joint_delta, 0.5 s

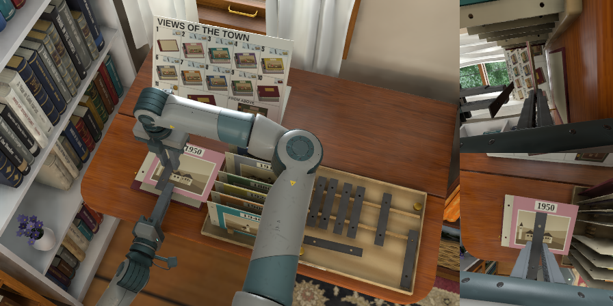R joints 96 39 -86 95 -84 97 96, 636 -209 154, -1 -1 -100, -63 -77 1, 23. L joints 20 1 -53 109 -23 -37 -54, 609 -184 64, 80 -60 0, 0 0 -100, 4. Torso joints 572. Base. Camera -27 -204 1305, 48 -12 -87, -32 -94 -4

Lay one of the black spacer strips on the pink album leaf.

R460410486413457458494477 L499500500500498502500496 B500500500
